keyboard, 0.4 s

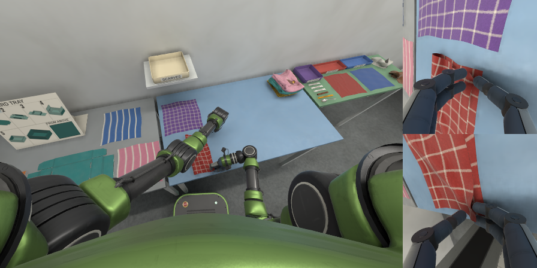R 72 848 222, -56 82 -14, 82 57 9, 10, tips 0 -14 145, 12 13 146, -12 13 146. L 11 848 466, -64 77 -5, 73 62 27, 10, tips 0 14 145, 12 -13 146, -12 -13 146. Base. Camera 1634, 0 88 48, 100 0 0

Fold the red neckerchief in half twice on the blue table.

R> d3 r2 w1 l2 z6 L> d3 r2 w1 l1 z6 thumb 0 1 0 index 0 -1 0 middle 0 -1 0
